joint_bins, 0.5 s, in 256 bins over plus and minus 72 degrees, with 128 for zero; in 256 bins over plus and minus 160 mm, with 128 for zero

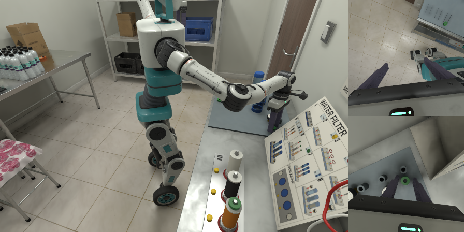R joints 60 48 -62 76 -116 91 85, 538 -381 25, 3 -9 -100, -88 -48 1, 49. L joints 22 126 21 127 -35 99 -138, 223 298 377, 0 0 -100, 0 -100 0, 128. Torso joints 385. Base. Camera -83 -976 633, 15 79 -59, 98 -21 -3

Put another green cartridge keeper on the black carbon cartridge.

128 128 128 128 128 127 128 19 128 128 128 128 128 128 128 255 128 128 128 128
